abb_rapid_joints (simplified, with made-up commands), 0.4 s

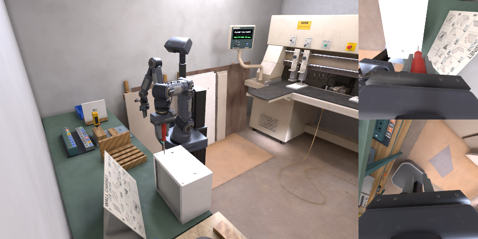R joints 72 0 8 137 -19 26 -3, 154 -416 85, 0 0 -100, -70 -71 0, 24. L joints 12 12 -28 54 -10 102 54, 354 541 414, 0 0 -100, 99 11 0, 27. Torso joints 577. Base. Camera 700 1417 946, -40 -81 -43, -89 45 -1
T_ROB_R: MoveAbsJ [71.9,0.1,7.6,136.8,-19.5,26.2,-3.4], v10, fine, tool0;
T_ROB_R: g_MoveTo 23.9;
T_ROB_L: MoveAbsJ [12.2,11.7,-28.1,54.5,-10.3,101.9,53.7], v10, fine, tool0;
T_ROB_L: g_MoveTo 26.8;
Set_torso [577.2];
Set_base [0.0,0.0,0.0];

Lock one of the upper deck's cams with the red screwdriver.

T_ROB_R: MoveAbsJ [72.0,0.5,7.5,136.4,-19.3,26.2,-3.7], v300, fine, tool0;
T_ROB_L: MoveAbsJ [11.6,11.4,-27.9,54.7,-10.7,102.0,54.2], v400, fine, tool0;
T_ROB_L: g_MoveTo 0.0;
Set_base [-10.8,95.7,5.6];
